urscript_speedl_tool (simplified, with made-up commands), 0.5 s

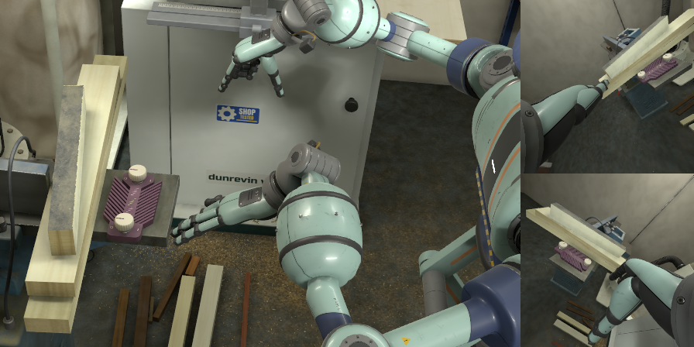R 39 1042 1400, 0 100 0, -100 0 7, 72, tips 15 -12 123, 15 105 124, 6 44 76, -10 39 68. L 24 1051 989, 0 100 0, 100 0 -7, 28, tips 55 -104 75, 26 -140 101, 5 -154 102, -17 -145 97. Camera 2108, 4 67 74, 100 -6 0

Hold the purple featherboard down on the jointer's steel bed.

right: speedl(in_tool([0.118, 0.122, 0.019, -0.01, 0.00, -0.14]), a=5)
right: rq_move(128)
right: set_thumb([0.001, 0.033, 0.003])
right: set_index([0.001, -0.034, 0.002])
right: set_middle([0.000, 0.000, 0.000])
right: set_ring([0.000, 0.000, 0.000])
left: speedl(in_tool([0.157, -0.042, 0.110, 0.14, 0.00, 0.08]), a=5)
left: rq_move(180)
left: set_thumb([0.000, 0.000, 0.000])
left: set_index([0.000, 0.000, 0.000])
left: set_middle([0.000, 0.000, 0.000])
left: set_ring([0.000, 0.000, 0.000])
